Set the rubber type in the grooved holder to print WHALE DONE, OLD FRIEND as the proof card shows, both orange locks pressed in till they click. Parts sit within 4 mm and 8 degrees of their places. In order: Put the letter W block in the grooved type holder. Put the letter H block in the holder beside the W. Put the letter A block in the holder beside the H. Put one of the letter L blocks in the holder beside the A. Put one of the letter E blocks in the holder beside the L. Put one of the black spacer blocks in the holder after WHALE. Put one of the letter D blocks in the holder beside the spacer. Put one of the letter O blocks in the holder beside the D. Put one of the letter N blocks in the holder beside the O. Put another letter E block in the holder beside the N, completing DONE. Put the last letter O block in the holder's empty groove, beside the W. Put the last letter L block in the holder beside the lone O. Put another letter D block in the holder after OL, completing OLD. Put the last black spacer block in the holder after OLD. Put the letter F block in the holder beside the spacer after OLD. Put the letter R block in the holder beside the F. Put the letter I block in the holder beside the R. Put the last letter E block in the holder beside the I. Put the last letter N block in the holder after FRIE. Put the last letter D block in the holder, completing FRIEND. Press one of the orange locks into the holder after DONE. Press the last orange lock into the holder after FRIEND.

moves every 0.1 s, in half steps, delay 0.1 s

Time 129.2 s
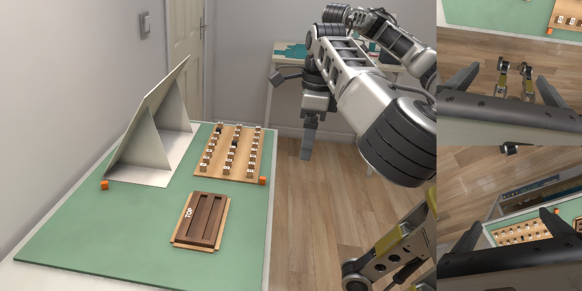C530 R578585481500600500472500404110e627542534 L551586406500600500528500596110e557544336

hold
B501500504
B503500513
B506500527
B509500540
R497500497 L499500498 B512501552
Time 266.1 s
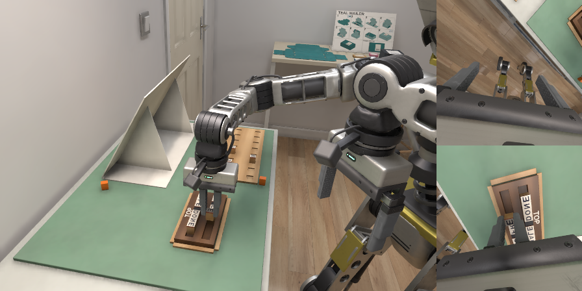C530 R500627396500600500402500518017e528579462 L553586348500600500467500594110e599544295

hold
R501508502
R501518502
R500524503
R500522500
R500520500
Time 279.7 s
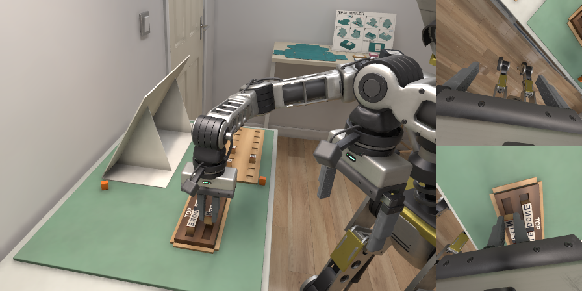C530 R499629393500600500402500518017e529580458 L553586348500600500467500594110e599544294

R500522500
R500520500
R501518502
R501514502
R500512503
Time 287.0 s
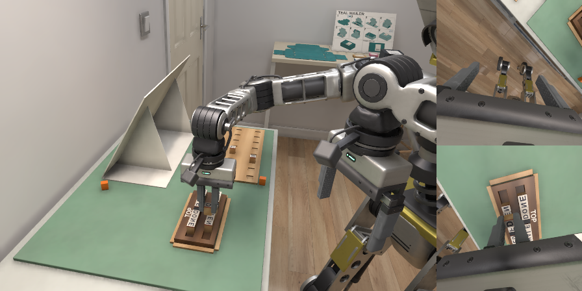C530 R499625392500600501402500518017e528579458 L553586348500600500467500594110e599544295

R500512474
hold
hold
R498500501
hold
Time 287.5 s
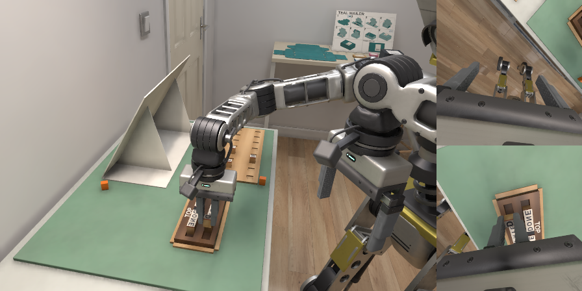C530 R499627389500600500402500518017e529579455 L553586348500600500467500594110e599544294

R500502500
R500510500
R500518500
R500522500
R500522500
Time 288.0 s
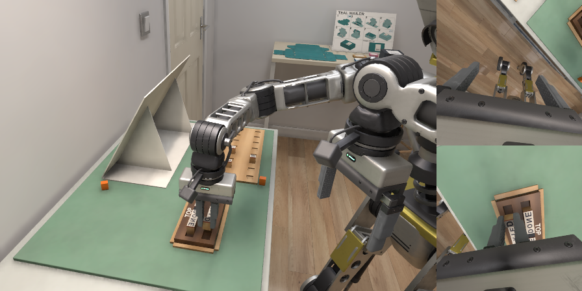C530 R499630389500600500402500518017e529581454 L553586348500600500467500594110e599544294

R500520500
R501518502
R500514503
R500512503
R500508503
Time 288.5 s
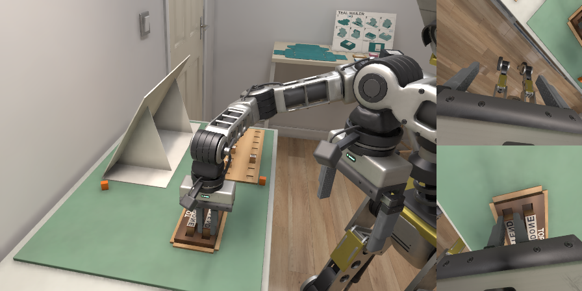C530 R499634389500600500402500518017e529583455 L553586348500600500467500594110e599544294

hold
hold
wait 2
R500500500500500500512
hold
hold
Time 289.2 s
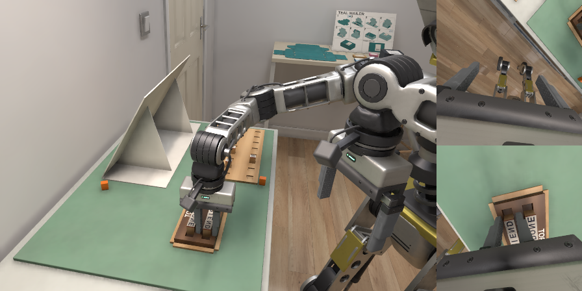C530 R499635390500600500402500518029e529583455 L553586348500600500467500594110e599544294

hold
R500490500
R501470502
R507460512500508500500
R519464531500518500500
R528478541500528500500
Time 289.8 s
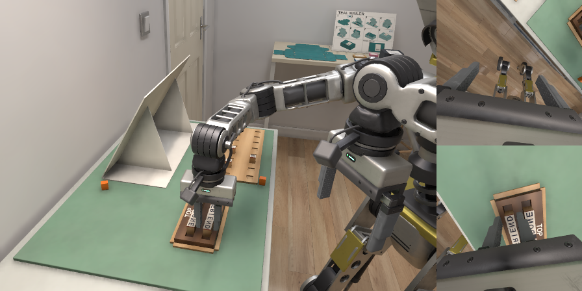C530 R500629391500600500402500522029e529581459 L553586348500600500467500594110e599544294

R529490543500534500500
R529498539500538500500
R527500537502538499500
R526502538502538499500
R524500537500536500500
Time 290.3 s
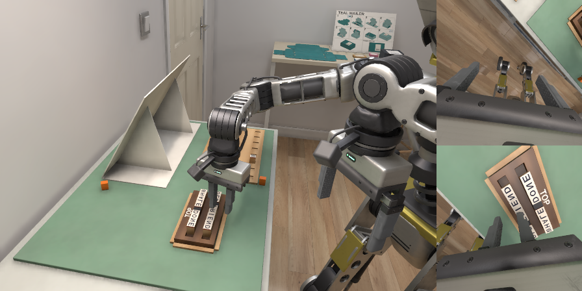C530 R508627402500600500414500552029e530583471 L553586348500600500467500594110e599544294

R524500537500536500500
R526500538502538499500
R526500538500538497500
R527500537499536498500
R526500536500536500500
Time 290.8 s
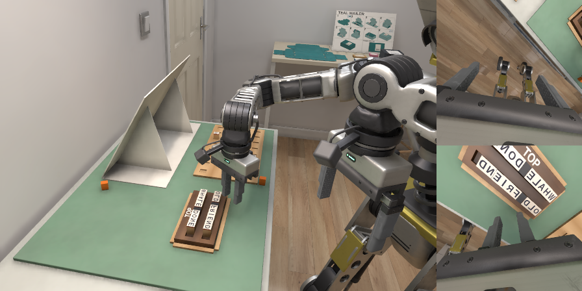C530 R514627412500600500437500578029e533584482 L553586348500600500467500594110e599544294

R524502537500538500500
R524500537500538500500
R526500538502538499500
R526500538502536499500
R524500537500536500500
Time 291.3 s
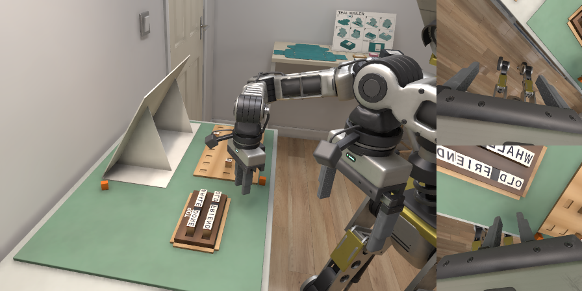C530 R521627422500600500467500595029e538585493 L553586348500600500467500594110e599544294

R526500538500538500500
R527500537500538500500
R526500536500536500500e521488539
R524500537502536499500
R525502541502536499500
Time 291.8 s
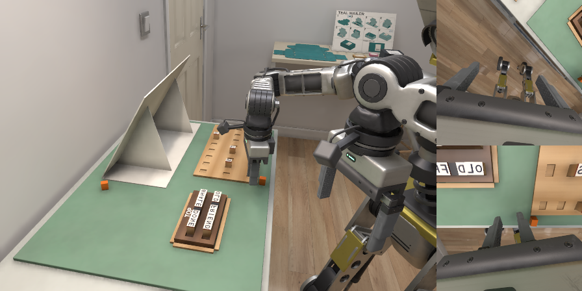C530 R528627432499600500501500600029e544583503 L553586348500600500467500594110e599544294

R532506546500536500500
R533510548500526500500
R529516543500512500500
R520514528
R508508514
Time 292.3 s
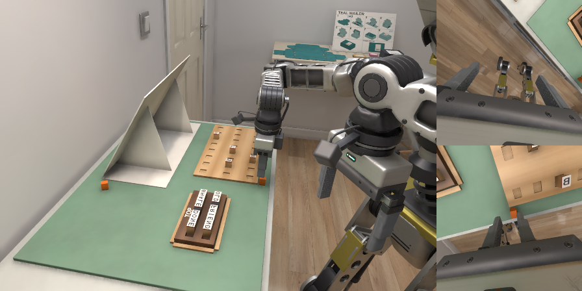C530 R536629444499600500524500597029e553580514 L553586348500600500467500594110e599544294

hold
R500500500
hold
R497510500
R492528499
R492534499
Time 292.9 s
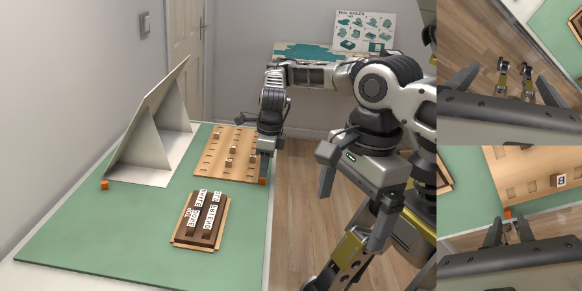C530 R536631444499600500523500597029e553580514 L553586348500600500467500594110e599544294

R494526499
R500514500
R500506500500502500500
hold
hold
